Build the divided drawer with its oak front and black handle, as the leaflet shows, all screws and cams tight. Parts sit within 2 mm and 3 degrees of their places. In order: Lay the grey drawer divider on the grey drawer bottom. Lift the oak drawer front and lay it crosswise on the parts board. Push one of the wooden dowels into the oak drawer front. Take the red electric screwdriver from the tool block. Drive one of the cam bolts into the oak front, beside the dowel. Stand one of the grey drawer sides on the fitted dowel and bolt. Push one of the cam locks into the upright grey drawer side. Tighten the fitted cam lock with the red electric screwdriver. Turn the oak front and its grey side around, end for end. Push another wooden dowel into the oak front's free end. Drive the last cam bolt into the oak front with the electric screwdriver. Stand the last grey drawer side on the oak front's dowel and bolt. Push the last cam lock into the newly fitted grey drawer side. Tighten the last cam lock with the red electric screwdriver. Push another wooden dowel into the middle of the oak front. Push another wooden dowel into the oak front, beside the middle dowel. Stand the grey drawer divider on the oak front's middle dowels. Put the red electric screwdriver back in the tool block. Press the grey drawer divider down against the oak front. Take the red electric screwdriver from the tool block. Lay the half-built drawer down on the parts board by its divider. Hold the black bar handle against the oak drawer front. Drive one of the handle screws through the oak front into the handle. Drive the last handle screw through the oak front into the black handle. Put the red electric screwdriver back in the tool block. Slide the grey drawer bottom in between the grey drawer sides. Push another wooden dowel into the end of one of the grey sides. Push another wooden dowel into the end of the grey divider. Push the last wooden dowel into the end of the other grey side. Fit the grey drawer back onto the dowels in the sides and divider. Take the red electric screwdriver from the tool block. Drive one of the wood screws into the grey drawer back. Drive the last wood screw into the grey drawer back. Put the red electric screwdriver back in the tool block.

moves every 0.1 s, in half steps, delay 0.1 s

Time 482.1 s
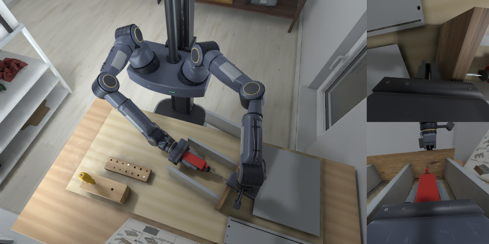C559 R517731329584511448447499415042e417679398 L555733300502600499416502554011e566670378

R497494500501496501500
hold
R497496503
hold
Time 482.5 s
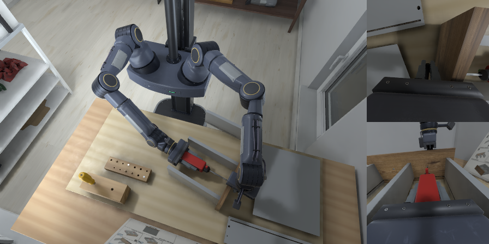C559 R517731329585513449449500414042e417677398 L555733300502600499416502554011e566670378

hold
hold
hold
hold
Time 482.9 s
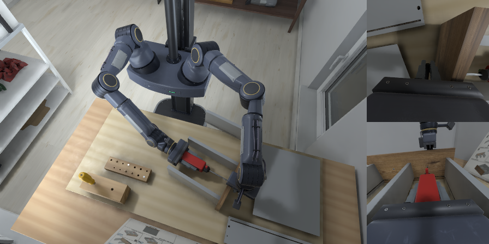C559 R517731329585513449449500414042e417677398 L555733300502600499416502554011e566670378

hold
hold
hold
hold
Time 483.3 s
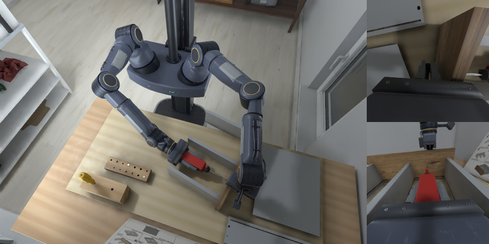C559 R517731329585513449449500414042e417677398 L555733300502600499416502554011e566670378

R496496504
hold
R496496504
hold
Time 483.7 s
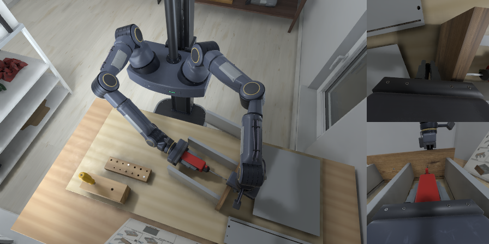C559 R516731329585513449449500414042e417677399 L555733300502600499416502554011e566670378

hold
R497496503
hold
hold
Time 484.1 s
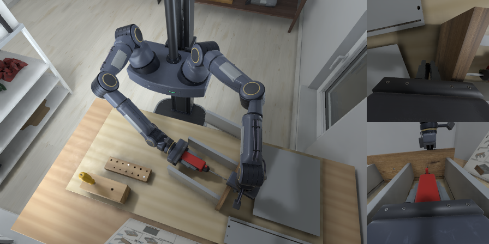C559 R516731329585513449449500414042e417677399 L555733300502600499416502554011e566670378

hold
L500494503
L499492504497500500500
L499490504496500502500
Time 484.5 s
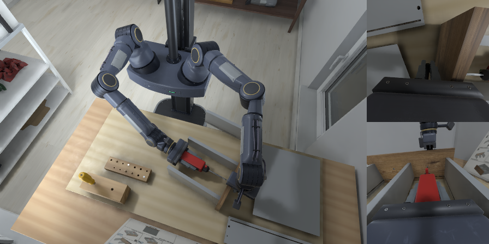C559 R516731329585513449449500414042e416677399 L555733300502600499416502554011e566670378

R499496504 L499488504
L499488504499500501500
L499488504497500503500
L499488504
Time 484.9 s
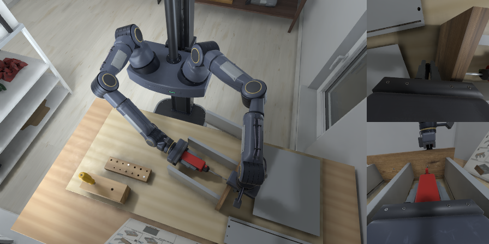C559 R516731329585513449449500414042e416677399 L555732300501600497416502554011e568669379

L499488504496500502500
L499488504
L499488504
hold
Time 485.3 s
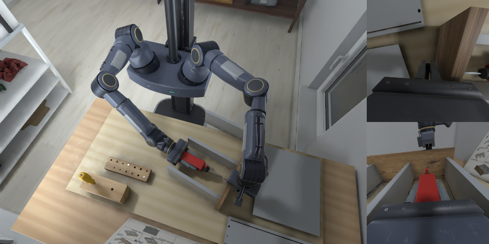C559 R516731329585512449449500414042e416677399 L555731300499600495416502554011e570668381

L500492503500500500500
hold
hold
L499494504
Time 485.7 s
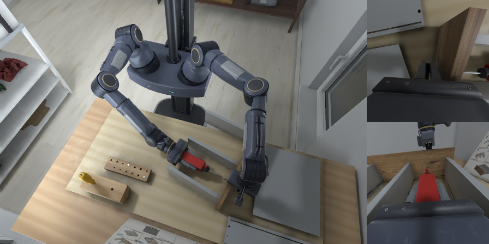C559 R516731329585513449449500414042e416677399 L555731300498600495416501554011e570668381

hold
hold
hold
hold
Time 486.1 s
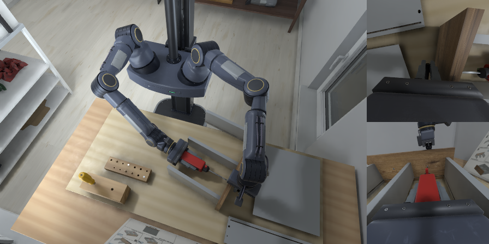C559 R516731329585513449449500414042e416677399 L555731300498600495416501554011e570668381

hold
hold
hold
hold
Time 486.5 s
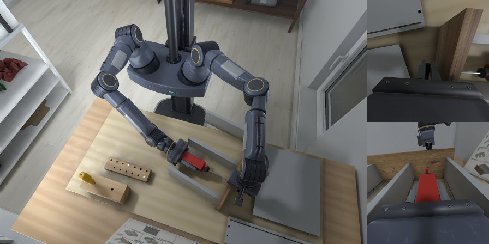C559 R516731329585513449449500414042e416677399 L555731300499600495416502554011e570668381

L499494504
hold
hold
L499494504
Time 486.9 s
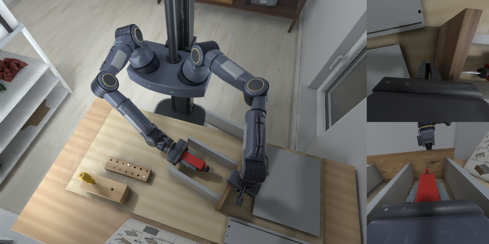C559 R516731329585513449449500414042e416677399 L555731300499600495416502554011e570668381

hold
L499494504500500500500
hold
hold
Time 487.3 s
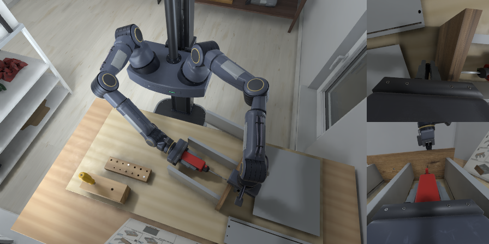C559 R516731329585513449449500414042e416677399 L555731300498600495416502554011e570668381

hold
hold
hold
R501496501
R503496500
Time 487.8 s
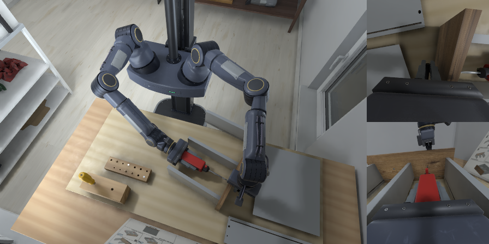C559 R516731329585513449449500414042e416677399 L555731300498600494416502554011e570668381

hold
hold
hold
hold
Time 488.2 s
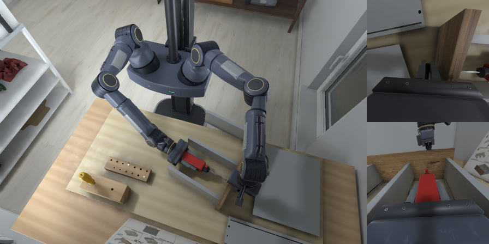C559 R516731329585513449449500414042e417677399 L555730300498600494416502554011e570668381

R503496503 L496496507
R504496501
R507496501 L492496509
R508496500
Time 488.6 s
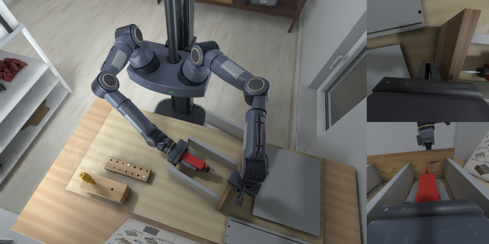C559 R516731329585513449449500414042e417677399 L555730300499600494416502554011e570667381

L489498509
hold
R508494500
hold
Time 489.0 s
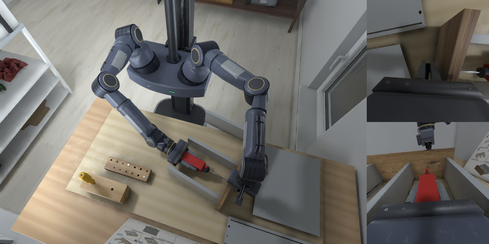C559 R516731329585513449449500414042e417678398 L555730300499600493416503553011e570667381

hold
hold
hold
hold
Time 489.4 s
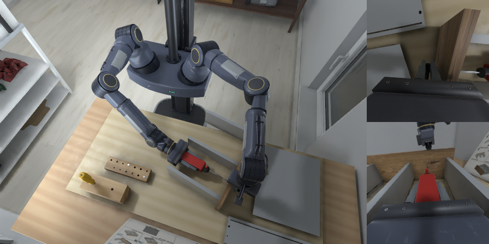C559 R516731329585513449449500414042e417678398 L555730300499600493416503553011e570667381

L489500509504502504500
hold
hold
hold
